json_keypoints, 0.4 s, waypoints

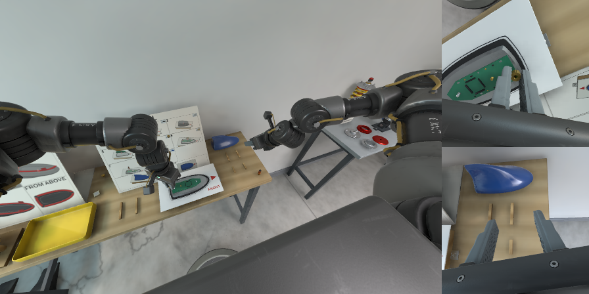R 512 -308 146, 65 14 -74, 21 -98 0, 50. L 456 78 74, 0 0 -100, 65 76 0, 13. Base. Camera 125 -26 625, 63 -21 -75, -32 -95 0
{"right": {"points": [433.6, -325.4, 235.0, 504.6, -273.9, 145.9, 519.4, -342.3, 145.7]}, "left": {"points": [455.4, 78.2, 193.9, 466.4, 90.9, 74.0, 445.2, 65.9, 73.8]}, "base": [0.0, 0.0, 0.000]}

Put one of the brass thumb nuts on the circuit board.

{"right": {"points": [433.4, -324.9, 234.9, 504.3, -273.4, 145.8, 519.1, -341.8, 145.5]}, "left": {"points": [452.7, 66.4, 192.0, 461.7, 78.6, 72.1, 444.0, 54.9, 72.0]}, "base": [0.1, 0.0, 0.000]}
